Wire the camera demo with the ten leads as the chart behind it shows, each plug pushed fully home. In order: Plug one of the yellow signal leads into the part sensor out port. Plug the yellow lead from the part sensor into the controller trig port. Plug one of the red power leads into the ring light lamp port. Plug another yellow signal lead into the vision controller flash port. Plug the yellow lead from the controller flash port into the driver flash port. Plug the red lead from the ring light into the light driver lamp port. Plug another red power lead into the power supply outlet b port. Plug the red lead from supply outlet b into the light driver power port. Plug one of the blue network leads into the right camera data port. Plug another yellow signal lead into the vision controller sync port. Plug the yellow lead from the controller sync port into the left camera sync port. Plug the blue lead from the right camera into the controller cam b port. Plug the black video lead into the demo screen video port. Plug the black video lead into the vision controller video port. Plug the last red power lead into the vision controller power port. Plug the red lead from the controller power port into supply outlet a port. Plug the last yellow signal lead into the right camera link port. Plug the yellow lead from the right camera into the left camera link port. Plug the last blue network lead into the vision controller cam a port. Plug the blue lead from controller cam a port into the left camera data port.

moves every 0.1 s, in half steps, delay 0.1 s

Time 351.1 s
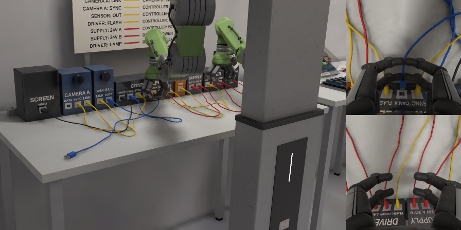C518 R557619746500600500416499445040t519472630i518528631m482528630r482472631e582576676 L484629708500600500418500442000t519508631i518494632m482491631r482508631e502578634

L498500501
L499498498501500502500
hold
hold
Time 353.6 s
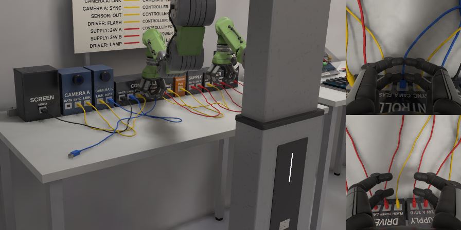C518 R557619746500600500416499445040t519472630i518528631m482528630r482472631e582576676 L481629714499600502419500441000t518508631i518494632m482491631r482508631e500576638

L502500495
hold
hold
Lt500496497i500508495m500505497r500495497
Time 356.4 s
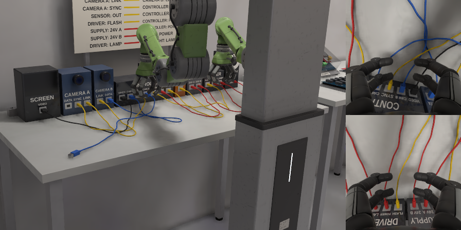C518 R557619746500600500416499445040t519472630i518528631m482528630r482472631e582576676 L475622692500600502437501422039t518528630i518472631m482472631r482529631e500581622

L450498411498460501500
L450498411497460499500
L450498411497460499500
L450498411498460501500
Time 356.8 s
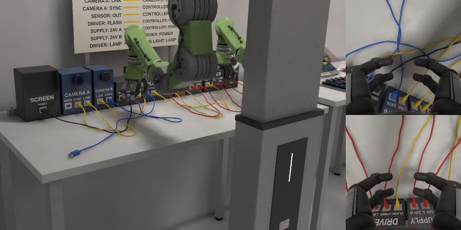C518 R557619746500600500416499445040t519472630i518528631m482528630r482472631e582576676 L464621673500600502463501407039t518528630i518472631m482472631r482528631e500584609

L449498409498460501500
L448498410497462499500
L450498411497460499500
L450496411496460502500
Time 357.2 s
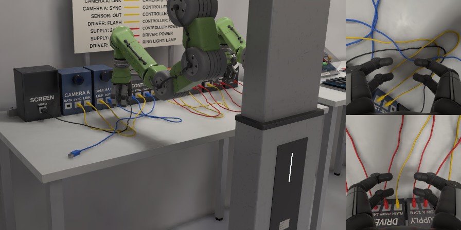C518 R557619746500600500416499445040t519472630i518528631m482528630r482472631e582576676 L453621654500600502492502400039t518528630i518472631m482472631r482528631e501585599

L450496411498460501500
L449498409498460501500
L451498408498460501500
L453496407498460501500
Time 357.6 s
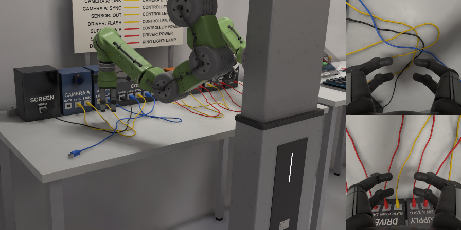C518 R557619746500600500416499445040t519472631i518528631m482528630r482472631e582576676 L442620635500600501522501402039t518528630i518472631m482472631r482528631e501585593

L457496405498460501500
L460496404498460501500
L464496402498460501500
L466496401498460501500
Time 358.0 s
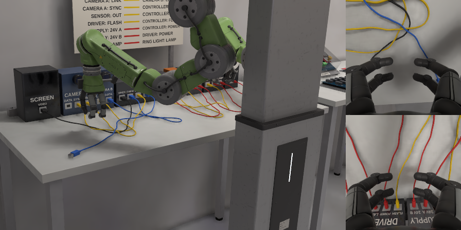C518 R557619746500600500416499445040t519472630i518528631m482528630r482472631e582576676 L433619615500600501550501413039t518528630i518472631m482472631r482528631e500585589

L470496401498460501500
L474498400497460499500
L475498402497462499500
L474500406498464501500
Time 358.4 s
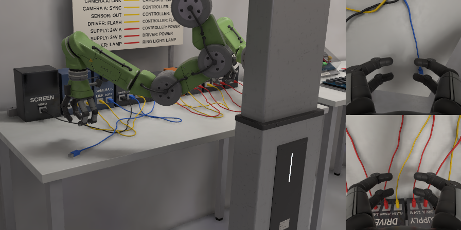C518 R557619746500600500416499445040t519472631i518528631m482528630r482472631e582576676 L426619593500600501573501432039t518528630i518472631m482472631r482528631e497584585

L479506420498472501500
L482512436498484501500
L486514456498492501500
L491510476
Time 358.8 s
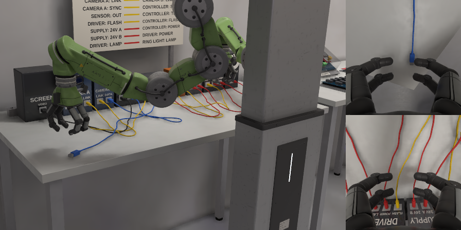C518 R557619746500600500416500445040t519472631i518528631m482528630r482472631e582576676 L421620576500600501586500449039t518528630i518472631m482472631r482528631e493585581

L498504490
hold
hold
hold
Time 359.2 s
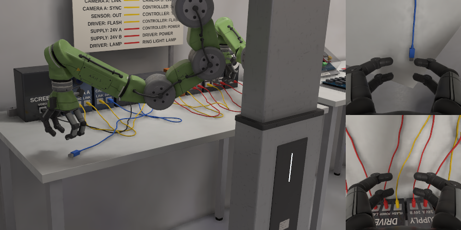C518 R557619746500600500416500445040t519472631i518528631m482528630r482472631e582576676 L420622572500600500586500450039t518528630i518472631m482472631r482528631e491586580

hold
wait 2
L503498501
hold
hold
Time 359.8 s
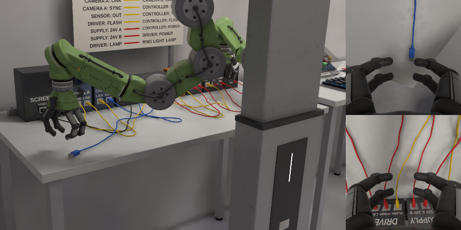C518 R557619746500600500416500445040t519472631i518528631m482528630r482472631e582576676 L420622573500600500586500450039t518528630i518472631m482472631r482528631e492586581

hold
B500496500
B500484500
B501471500
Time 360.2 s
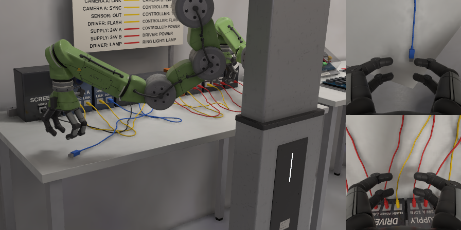C518 R557618746500600500416500445040t519472630i518528631m482528630r482472631e583576676 L420622573500600500586500450039t518528630i518472631m482472631r482528631e492586581

B501464500
B500468500
B500482500
hold
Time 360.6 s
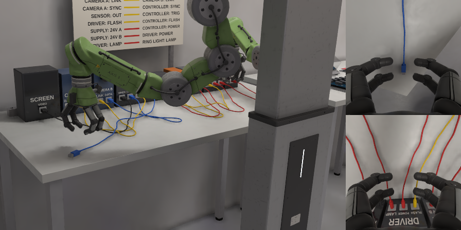C518 R570620756499600499416499445040t519472631i518528631m482528630r482472631e593576685 L433621583499600499586500450039t518528630i518472631m482472631r482528631e503586589

hold
hold
hold
L510492507
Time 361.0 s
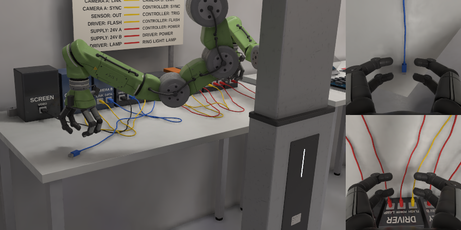C518 R567618754500600500416500445040t519472631i518528631m482528630r482472631e594576685 L430623581501600500586500450039t518528630i518472631m482472631r482528631e503587590

hold
hold
hold
hold
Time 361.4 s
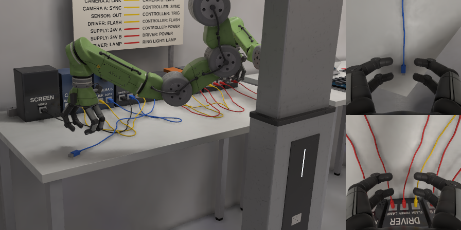C518 R570619756499600499416499445040t519472631i518528631m482528630r482472631e594576685 L432621582500600500586500450039t518528630i518472631m482472631r482528631e503586590

L497514495i500501500m500501500r500499500
L500526496t500496500i500505500m500505500r500495500e504510500
L502538495e506510499
L502548495500502500500t500496500i500505500m500505500r500495500e508516498
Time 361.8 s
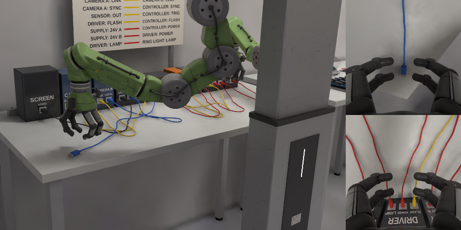C518 R568619755500600500416500445040t519472631i518528631m482528630r482472631e594576685 L431626581500600500586500450035t518526630i518475631m482474631r482526631e504588590

L502548495i500505500m500505500r500495500
L500540496t500498500i500505500m500505500r500495500
L500530496t500498500i500505500m500505500r500495500
L501522497t500497500i500505500m500505500r500495500
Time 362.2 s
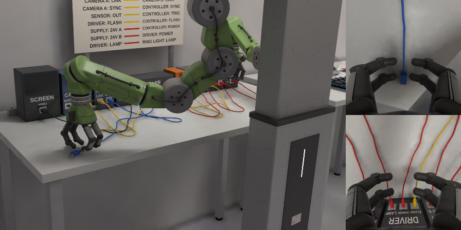C518 R569619755500600500416500445040t519472631i518528631m482528630r482472631e594577685 L431636580501600500586499449026t518522630i518481631m482480631r482520631e505592590

L502512499t500496500i500505500m500505500r500495500
L502504499t500496500i500505500m500505500r500495500
Lt500496500i500505500m500505500r500495500
Lt500496500i500505500m500505500r500495500
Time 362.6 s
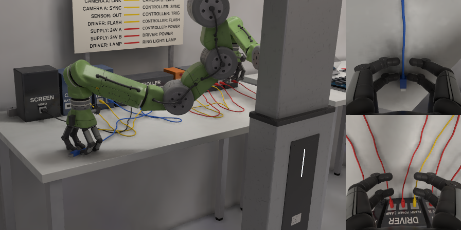C518 R569619755500600500416500445040t519472631i518528631m482528630r482472631e594577685 L431638580500600500586500449015t518518630i518486630m482486631r482514631e506593590

Lt500496500i500505500m500500499r500500499
Lt500496500i500505500m500499500r500501500
Lt500496500i500505500
Lt500496500i500505500
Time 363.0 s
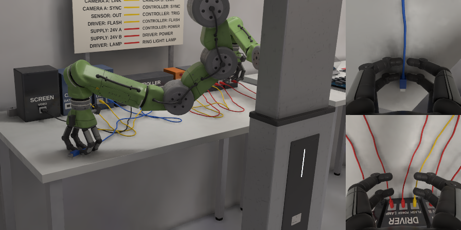C518 R569619755500600500416500445040t519472631i518528631m482528630r482472631e594577685 L431638580500600500586500449005t518513630i518492630m482486630r482514630e506593590

Lt500496500i500505500
Lt500496500i500505500
Lt500495500i500505500
Lt500499499i500503498m500503499r500497499
L504498498t500494496i500509494m500509496r500491496
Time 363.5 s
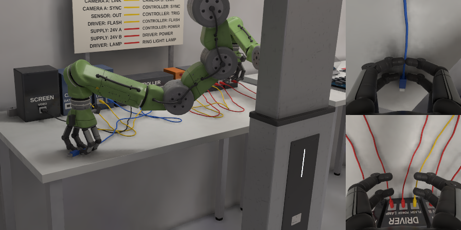C518 R569619755500600500416500445040t519472631i518528631m482528630r482472631e594577685 L431638580500600500586500449000t518510632i518495632m482486631r482514631e505593590

L502490499t500491493i500515489m500515492r500485492
L502470499
L502456499t500494496i500509494m500509495r500491495
L502456499t500495497i500508495m500508496r500492496
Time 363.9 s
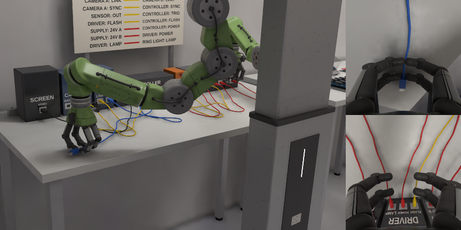C518 R569619755500600500416500445040t519472631i518528631m482528630r482472631e594577685 L431635580500600500586500449000t518509631i518496630m482487630r482513630e505592590

L502464499m500507496r500493496
L501480497
hold
hold
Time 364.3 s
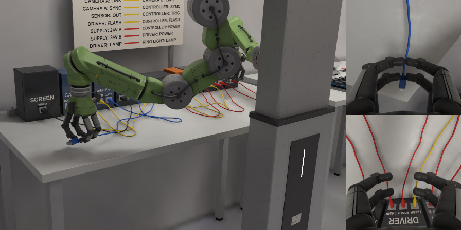C518 R569619755500600500416500445040t519472631i518528631m482528630r482472631e594577685 L431628580500600500586500449000t518510631i518496631m482487630r482513630e504588589

hold
L501490506500506500500
L499480518500514500500
L498468534500526500500
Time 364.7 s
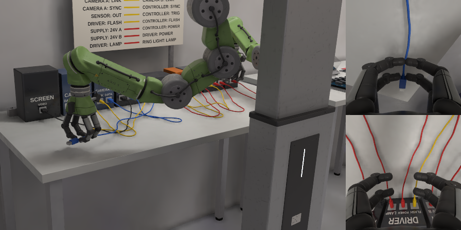C518 R569619755500600500416500445040t519472631i518528631m482528630r482472631e594577685 L431627581500600500585500447000t518510631i518496631m482487630r482513630e504588590

L494456549500538500500
L491448561502548499500
L490450570502554499500
L487456577500558500500
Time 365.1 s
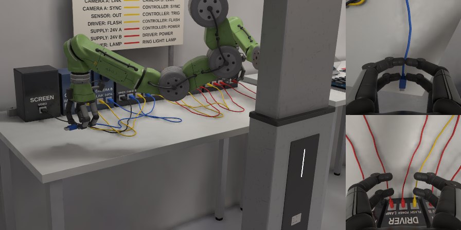C518 R569619755500600500416500445040t519472631i518528631m482528630r482472631e594577685 L430618591500600500568500426000t518510631i518496631m482487630r482513630e502581592

L486464579500562500500t500494496i500509494m500509495r500491495
L483474583502564499500t500495497i500509495m500508496r500492496
L482484585503566501500t500494496i500510494m500510495r500491495
L482494585503566501500t500492495i500511493m500511494r500489494
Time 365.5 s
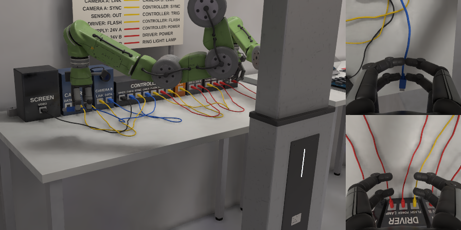C518 R569619755500600500416500445040t519472631i518528631m482528630r482472631e594577685 L426611609501600499527499404000t518510631i518496631m482487630r482513630e497573597

L479502584503566501500i500513492m500513493r500488493
L478512583501566502500t500491494i500514491m500514492r500486492
L478520583501566502500t500490493i500515489m500516491r500485491
L478530581503562501500
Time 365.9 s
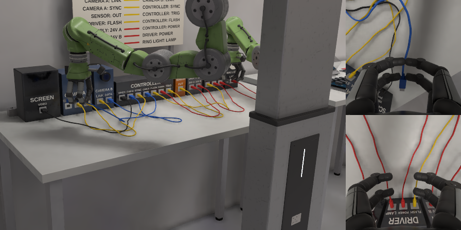C518 R569619755500600500416500445040t519472631i518528631m482528630r482472631e594577685 L421612628501600499477499403000t518510631i518496631m482487630r482513630e491571604

L476538577503560501500
L477546574503556501500
Re499502503 L476550568503550503500i500515490e477480532
L478548557505538502500
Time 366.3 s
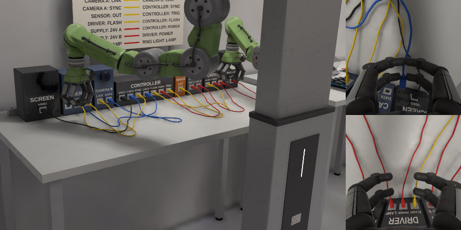C518 R569619755500600500416500445040t519472631i518528631m482528630r482472631e594577685 L416620645502600499436500423000t518509630i518496630m482487631r482513630e483572613

L480542547508524503500
L482532533510512502500
L484520523
L488510512505498502500
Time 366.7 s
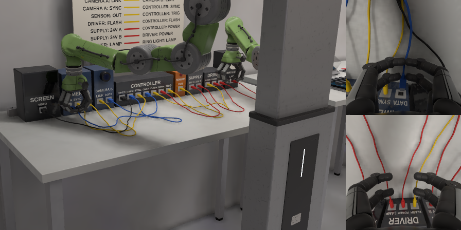C518 R569619755500600500416500445040t519472631i518528631m482528630r482472631e594577685 L411629656502600502421503439000t518509630i518497630m482487631r482513630e478569618

L494504505
hold
hold
hold
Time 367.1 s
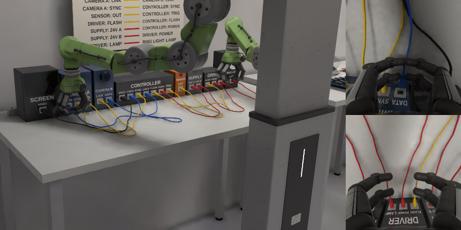C518 R569619755500600500416500445040t519472631i518528631m482528630r482472631e594577685 L409631658502600505421504438000t518509630i518497630m482487631r482513630e476569619

hold
L503500501t500484488i500523481m500524483r500476483
L503498503501502502500t500477481i500531469m500533471r500467471
L502496504t500476480i500532467m500534469r500466470
